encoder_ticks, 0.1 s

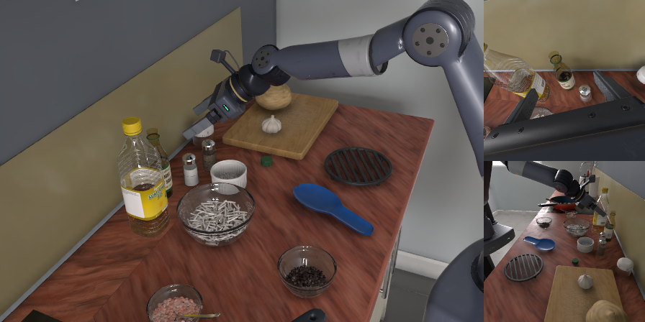R joints -13 42 64 43 31 126, 724 232 203, 62 50 -60, 62 -78 -1, 101. Torso joints 525. Camera -86 838 757, 61 -56 -55, -70 -71 -5
1902,2530,2771,2536,2404,3480,101,525

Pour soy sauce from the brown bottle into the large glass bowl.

1882,2596,2725,2540,2377,3482,97,525
